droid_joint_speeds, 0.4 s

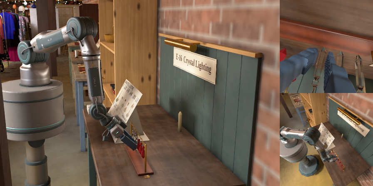R joints 66 65 108 -52 -39 8, 385 -491 65, 65 -23 -72, 34 94 1, 20. Torso joints 414. Base. Camera -264 -1781 681, 45 86 -24, 89 -46 0

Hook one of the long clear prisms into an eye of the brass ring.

[-0.02, 0.03, -0.08, -0.04, 0.02, 0.07, 0.88, 0.000, 0.000, 0.000, 0.000]
